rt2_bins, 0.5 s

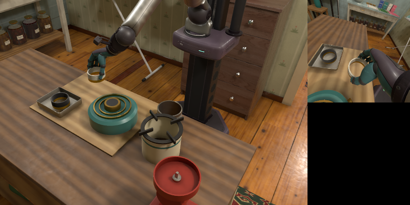R 592 -191 132, 36 -8 -93, -22 -98 0, 70, tips 15 5 124, 21 90 125, 4 91 125, -13 86 122, -28 87 109. Camera 1244 607 771, -63 -46 -63, -60 80 2

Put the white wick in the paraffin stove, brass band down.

0 167 210 151 129 128 166 110 128 128 128 128 128 128 128 128 128 128 128 128 128 128 128
